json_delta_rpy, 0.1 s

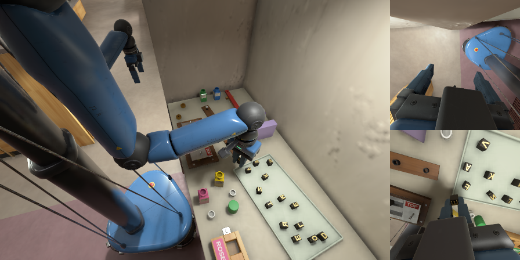R 385 -337 76, 0 0 -100, 23 -97 0, 17. L 300 329 143, 1 1 -100, -56 -83 -1, 94. Base. Camera 91 -536 629, 34 57 -75, 82 -57 -6

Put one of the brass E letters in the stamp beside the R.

{"right": {"position": {"x": -6.5, "y": 26.9, "z": 0.3}, "rotation": {"roll": -0.4, "pitch": -0.1, "yaw": 8.4}, "grip": 0.00}}
